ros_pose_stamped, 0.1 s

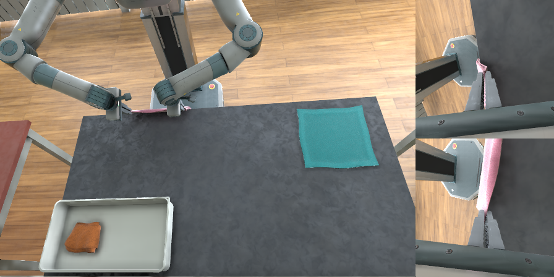R 508 -126 82, -36 0 -93, 93 0 -36, 4. L 508 122 83, -37 0 -93, 93 0 -37, 4. Base. Camera 1167 357 1056, -45 -11 -89, 0 99 -12
right_pose: {position: {x: 0.5084, y: -0.1265, z: 0.0824}, orientation: {x: -0.695, y: -0.695, z: 0.128, w: 0.132}}
right_gripper: {position: 0.0044}
left_pose: {position: {x: 0.5083, y: 0.1225, z: 0.0830}, orientation: {x: -0.695, y: -0.694, z: 0.131, w: 0.132}}
left_gripper: {position: 0.0044}
base: {forward: 0.0000, left: 0.0000, turn_left: 0.000}

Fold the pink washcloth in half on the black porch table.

right_pose: {position: {x: 0.5427, y: -0.1265, z: 0.0517}, orientation: {x: -0.690, y: -0.689, z: 0.158, w: 0.158}}
right_gripper: {position: 0.0019}
left_pose: {position: {x: 0.5432, y: 0.1224, z: 0.0522}, orientation: {x: -0.689, y: -0.688, z: 0.158, w: 0.162}}
left_gripper: {position: 0.0018}
